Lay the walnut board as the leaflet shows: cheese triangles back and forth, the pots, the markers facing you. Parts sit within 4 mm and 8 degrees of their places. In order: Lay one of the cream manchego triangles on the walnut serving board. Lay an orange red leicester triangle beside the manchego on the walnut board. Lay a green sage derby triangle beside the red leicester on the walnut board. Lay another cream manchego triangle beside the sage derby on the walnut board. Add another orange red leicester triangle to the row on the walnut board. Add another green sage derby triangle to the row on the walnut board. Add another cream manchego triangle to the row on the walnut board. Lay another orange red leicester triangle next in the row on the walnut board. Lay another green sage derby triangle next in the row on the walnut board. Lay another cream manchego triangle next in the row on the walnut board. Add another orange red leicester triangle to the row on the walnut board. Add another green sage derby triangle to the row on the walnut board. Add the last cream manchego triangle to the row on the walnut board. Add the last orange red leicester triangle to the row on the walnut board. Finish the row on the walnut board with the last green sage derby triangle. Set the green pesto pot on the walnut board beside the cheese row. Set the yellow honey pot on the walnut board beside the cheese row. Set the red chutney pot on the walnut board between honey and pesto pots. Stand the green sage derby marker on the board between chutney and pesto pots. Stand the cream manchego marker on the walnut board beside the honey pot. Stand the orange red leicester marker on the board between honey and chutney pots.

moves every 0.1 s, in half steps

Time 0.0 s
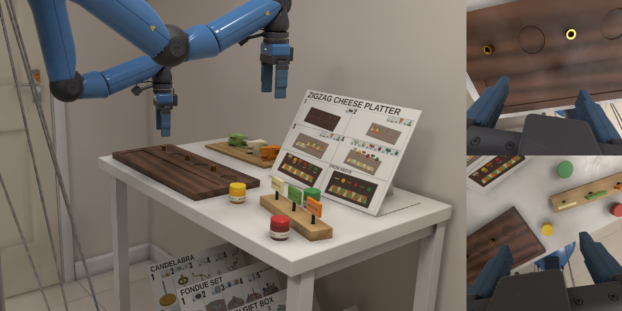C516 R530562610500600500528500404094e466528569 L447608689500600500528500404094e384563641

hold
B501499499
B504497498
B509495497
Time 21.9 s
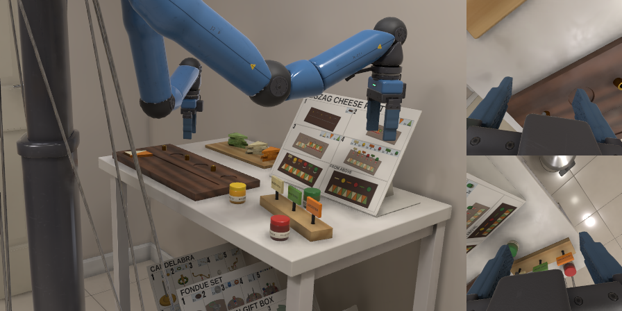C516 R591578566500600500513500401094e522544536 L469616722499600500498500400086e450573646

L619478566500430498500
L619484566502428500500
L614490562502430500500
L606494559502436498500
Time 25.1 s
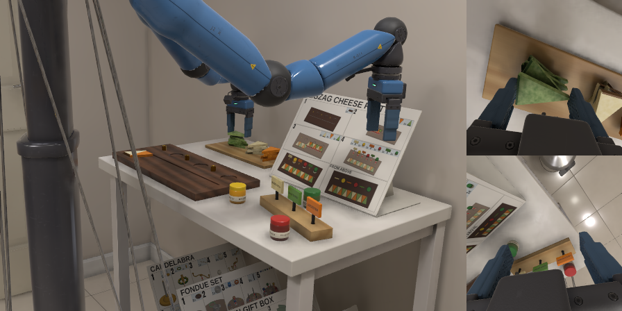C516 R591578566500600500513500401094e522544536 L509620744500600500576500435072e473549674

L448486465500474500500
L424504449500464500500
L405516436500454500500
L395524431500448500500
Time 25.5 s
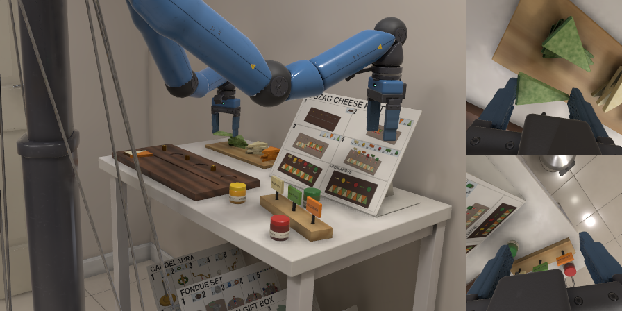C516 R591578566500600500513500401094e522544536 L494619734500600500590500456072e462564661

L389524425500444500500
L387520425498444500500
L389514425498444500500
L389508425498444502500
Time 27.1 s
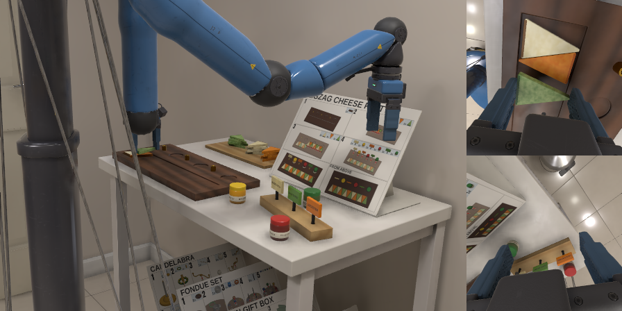C516 R591578566500600500513500401094e522544536 L431624692500600500580500560072e441580615

hold
L498508498
L498516498
L498518500502500500500
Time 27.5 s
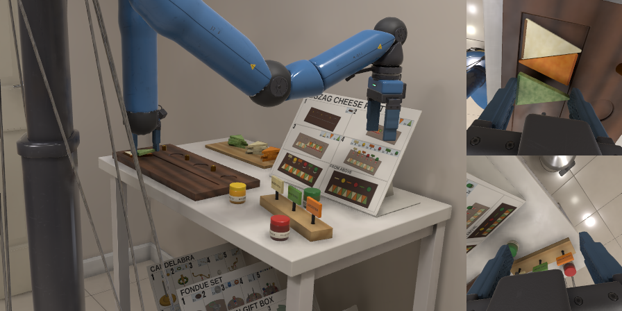C516 R591578566500600500513500401094e522544536 L431626692500600500580501560072e441580614

L498518500
L498514500
L496510502
hold
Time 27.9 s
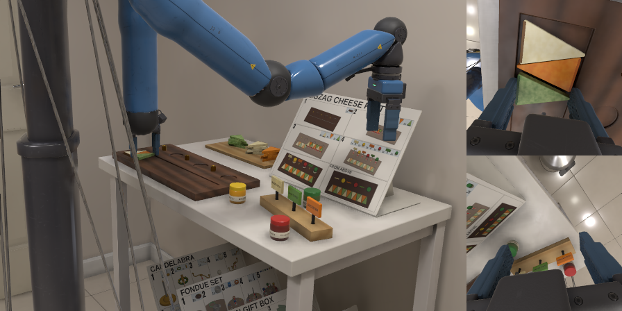C516 R591578566500600500513500401094e522544536 L431629692500600500580500560072e441580613

L498502502500500500513
hold
L500500500
hold
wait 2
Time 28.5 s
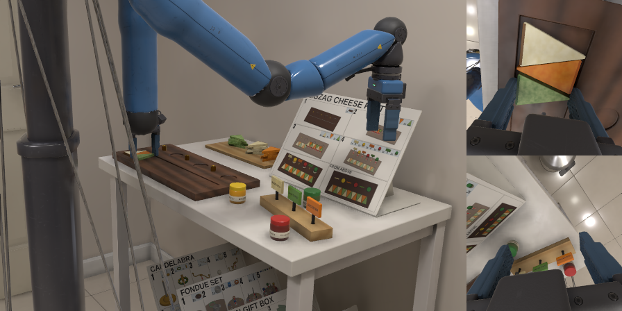C516 R591578566500600500513500401094e522544536 L431629693500600500580500560072e441580614

hold
hold
hold
L500496500
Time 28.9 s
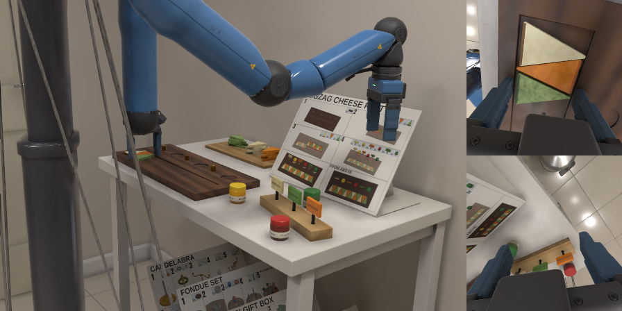C516 R591578566500600500513500401094e522544536 L431629693500600500580500560085e441580614

L504488502
L516476505
L531470508500502500500
L559476518500504498500
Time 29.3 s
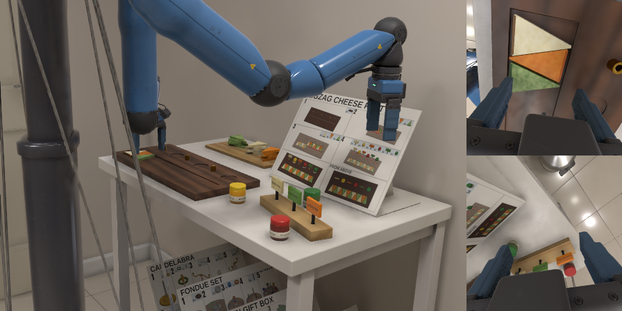C516 R591578566500600500513500401094e522544536 L436624694500600501580500560085e441580615

L588486526500504498500
L611492535500504500500
L625492538498506500500
L631490539500506498500
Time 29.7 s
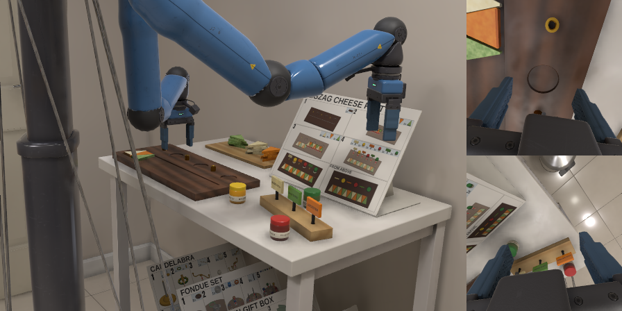C516 R591578566500600500513500401094e522544536 L461622702499600500583501556085e443579623

L633488541500506498500
L633484541500506498500
L633480539500506498500
L633480539500506498500
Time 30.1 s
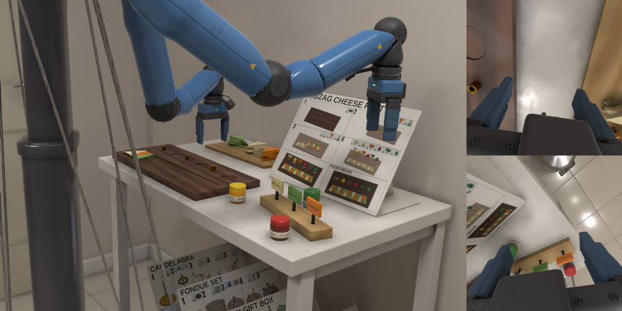C516 R591578566500600500513500401094e522544536 L490619710499600500585501553085e453575638

L633480541500506498500
L627482540502506498500
L619484536502506498500
L598488529
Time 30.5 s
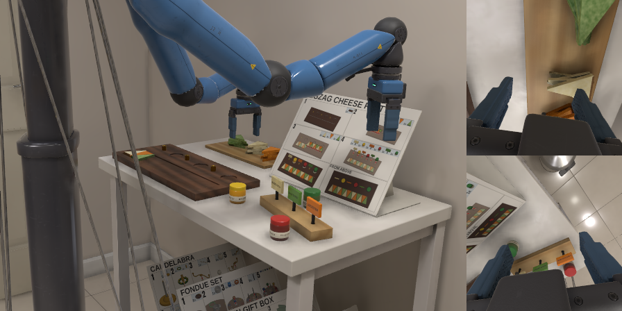C516 R591578566500600500513500401094e522544536 L517616718500600500587500549085e469566652

L572490523500502498500
L541494513
L520496507
hold
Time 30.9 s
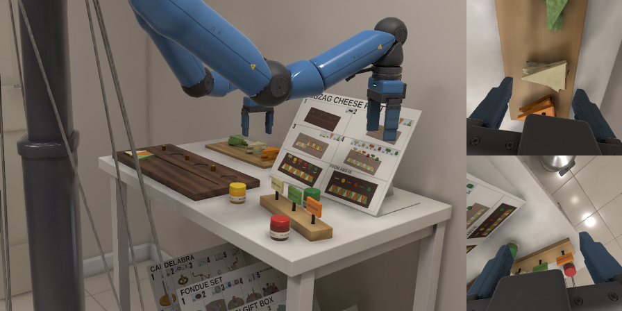C516 R591578566500600500513500401094e522544536 L525615721500600500588500548085e476560658

hold
L498500500500502500500
hold
hold
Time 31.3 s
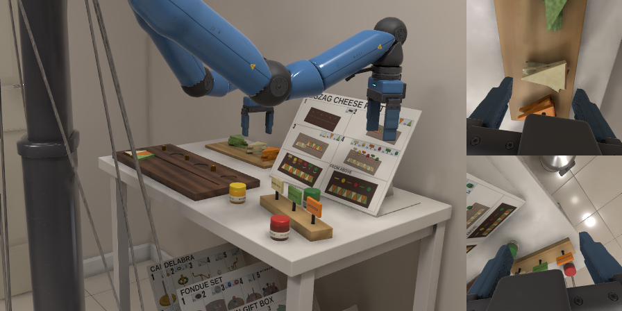C516 R591578566500600500513500401094e522544536 L525615721500600500588500547085e476560658

L500506500500494500500
L498514502500486500500
L496522502500476500500
L496528502502470500500
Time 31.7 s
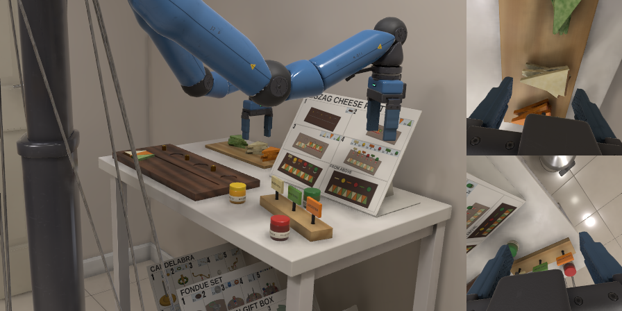C516 R591578566500600500513500401094e522544536 L525618721500600500581500559085e476560658

L498530502502474500500
L498528500500484500500
L498520502500492500500
L500514500
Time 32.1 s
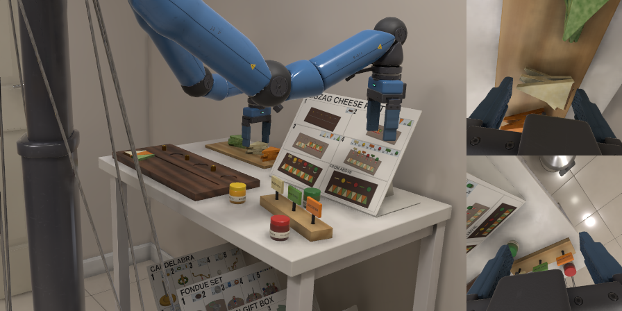C516 R591578566500600500513500401094e522544536 L525624722500600500574500568085e476560658

L500508500
L500502500500500500486
hold
hold
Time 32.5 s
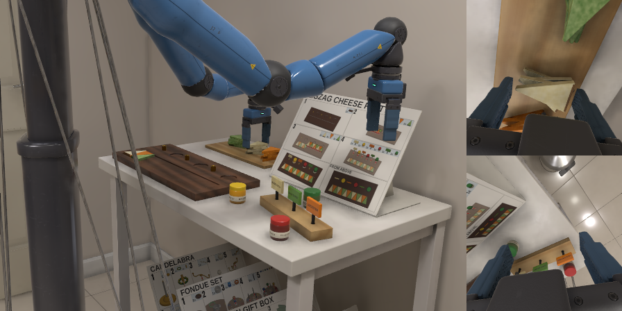C516 R591578566500600500513500401094e522544536 L525625722500600500574500568080e476560658

hold
hold
hold
hold
L498494498
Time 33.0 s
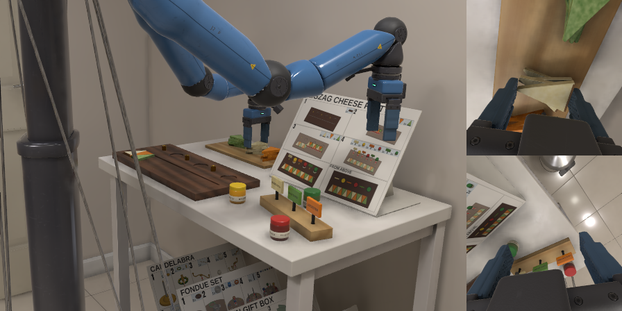C516 R591578566500600500513500401094e522544536 L525625722500600500574500568072e476560658

L496488498
L485478493
L469470486500502500500
L442476478
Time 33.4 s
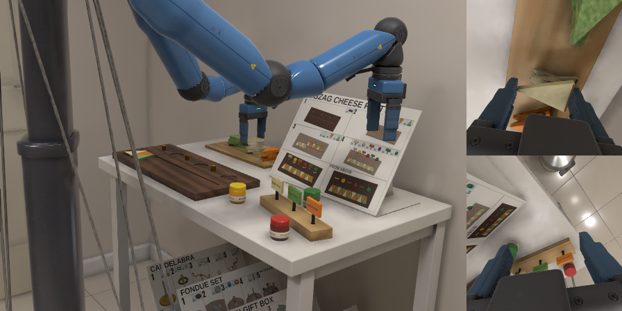C516 R591578566500600500513500401094e522544536 L520620720500600501574500567072e473563656

L416488468500502500500
L393496457500504500500
L380502452
L374506450498504502500
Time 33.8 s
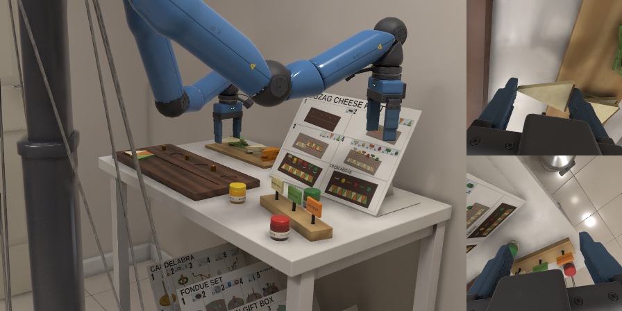C516 R591578566500600500513500401094e522544536 L496619710500600501576499565072e459573643

L374510448498504502500
L374512448
L372512449500504500500
L372512449
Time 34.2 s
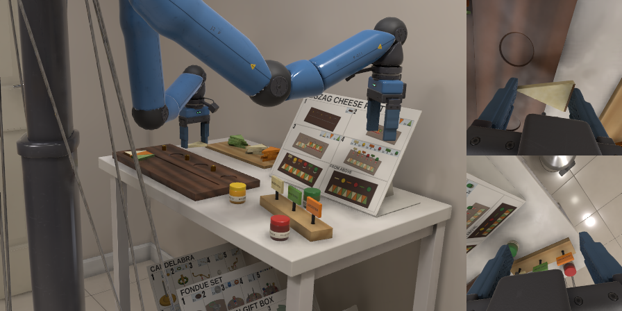C516 R591578566500600500513500401094e522544536 L468621699501600501578499563072e446579626

L374512448500504502500
L378512452
L387510456498502502500
L407508462498502502500
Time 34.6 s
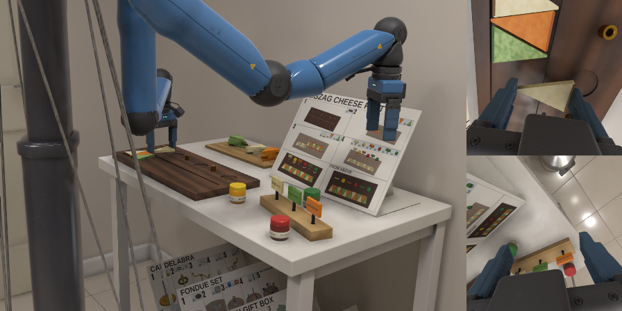C516 R591578566500600500513500401094e522544536 L443623689501600501579499562072e441580611

L432506473
L459504485500502502500
L480502493
L492500499
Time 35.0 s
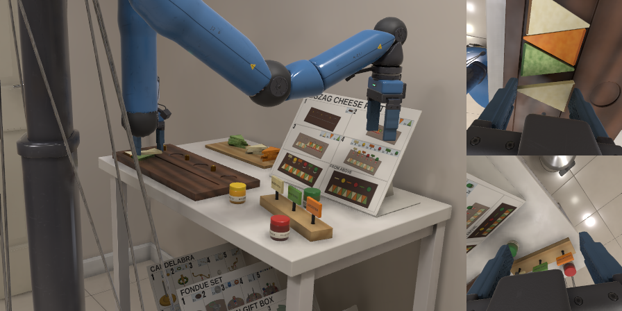C516 R591578566500600500513500401094e522544536 L435624686500600501580499561072e442579607

hold
hold
R500504500 L498508498
R504506500 L498516498
R516498503 L498518500
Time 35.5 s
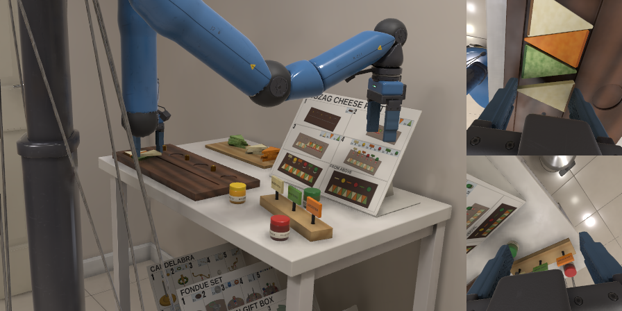C516 R591578566500600500513500401094e522544536 L435626686500600500580500561072e442579607

R530486506 L498518500
R543478509 L498516502
R547474511 L500510504
R549472513 L500504504
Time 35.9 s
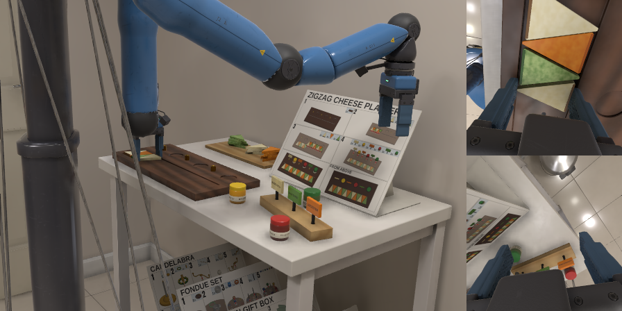C516 R600574568500600500513500401094e528534538 L435629686500600500579500561072e442579607

R547472511 L498502502500500500513
R532478506
R518488503
R508494501 L500496500
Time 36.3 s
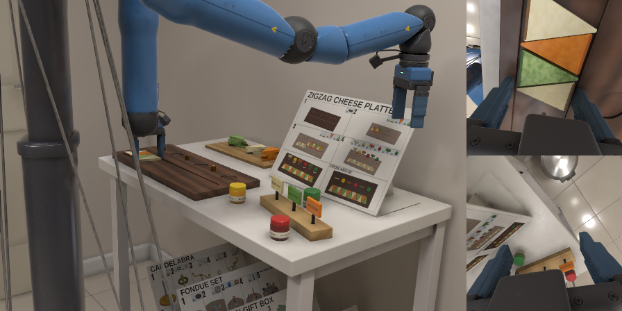C516 R607570570500600500513500401094e534521539 L435629686500600500579500561085e442579607

L502490500
L510482501
R500500500 L518478503
L524482504
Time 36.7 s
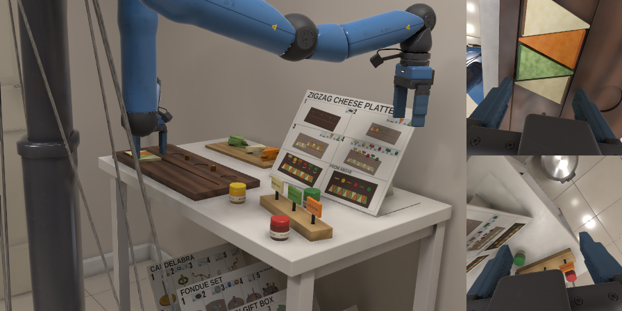C516 R608570570500600500513500401094e534520539 L437626687500600501579500561085e442579608

L528488504
L528488506
L526484506
L518486503
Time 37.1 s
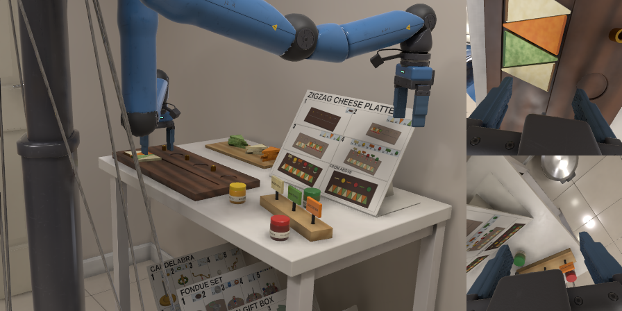C516 R608570570500600500513500401094e534520539 L443623688500600500579500561085e441580609

L512492501
hold
hold
hold
B499502501
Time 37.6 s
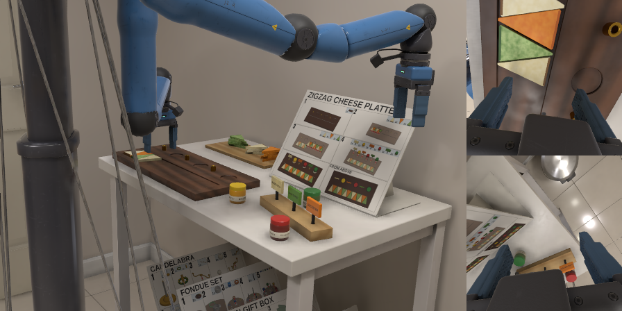C516 R608570570500600500513500401094e534521539 L444622688500600500579500561085e441580610

B497507503
B494514507
B491521510
L496504506498500500500 B488527513
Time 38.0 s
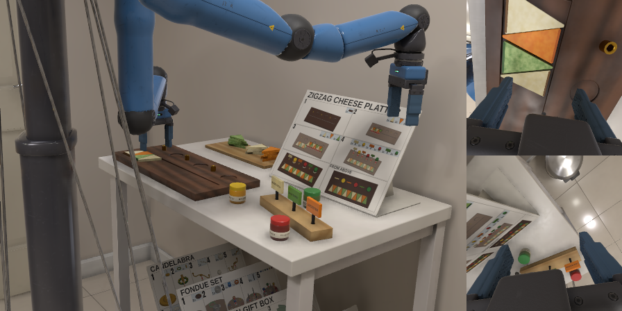C516 R605570578500600500515501401094e532521546 L439622693500600501578500562085e437580615

B485533516
B483537519
B482540520
B481541520
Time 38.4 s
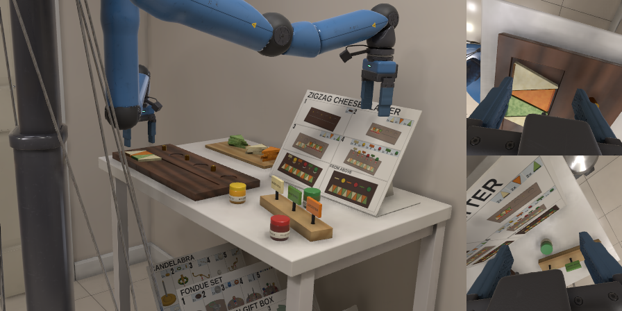C516 R593570603500600500521500402094e523520567 L422622709499600500575500566085e425580631

B481541520
B482540520
B483538519
B484535517
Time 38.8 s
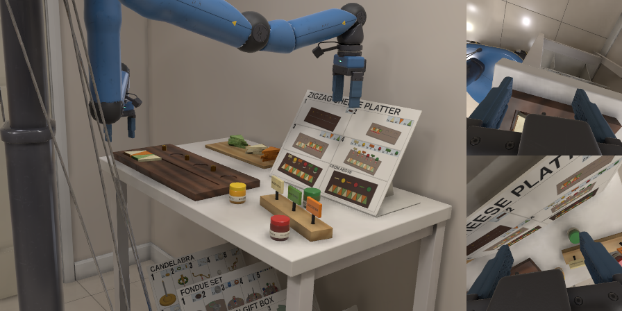C516 R580570629500600500526500404094e511520589 L402622725500600500571500571085e410580647

B487529515
B490523512
L502496496 B493517508
B495510505
